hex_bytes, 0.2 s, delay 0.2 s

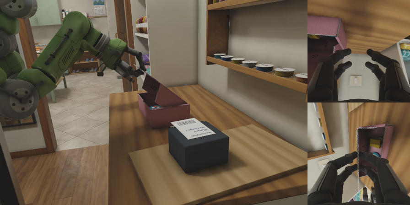R -57 150 820, 73 64 22, -62 77 -18, 0, tips 19 -8 145, 18 5 145, -18 5 145, -18 -8 146. L -110 211 1017, 70 68 22, -32 2 95, 36, tips 19 26 147, 18 -26 147, -18 -26 147, -18 26 147. Base. Camera 1193, -2 32 95, 100 6 0

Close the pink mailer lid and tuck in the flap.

7FE7FD809800800800FFF8008008008008008008008008008008008006827FE9DB7EE9FB80CA2980081D8008007DF8018007E8801800818801800800800
